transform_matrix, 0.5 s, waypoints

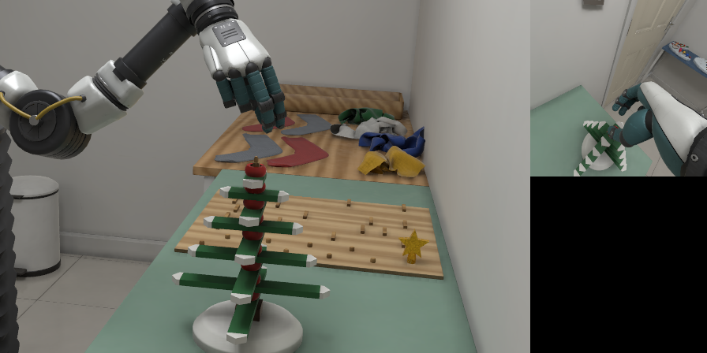R 549 -531 322, 34 2 -94, 7 -100 0, 28, tips 15 26 124, 23 68 125, 6 68 125, -10 40 66, -22 39 59. Base. Camera 310 -1479 513, 24 93 -27, 97 -23 5
matrix: 0.937 0.073 0.342 0.549 0.069 -0.997 0.022 -0.531 0.342 0.003 -0.940 0.322; gripper: 0.028; thumb: 0.015 0.026 0.124; index: 0.023 0.068 0.125; middle: 0.006 0.068 0.125; ring: -0.010 0.040 0.066; little: -0.022 0.039 0.059
base: 0.000 0.000 0.000

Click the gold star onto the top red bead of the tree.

matrix: 0.938 0.072 0.338 0.553 0.069 -0.997 0.021 -0.531 0.339 0.004 -0.941 0.321; thumb: 0.015 0.025 0.125; index: 0.023 0.069 0.125; little: -0.021 0.039 0.059
base: 0.089 0.031 0.073
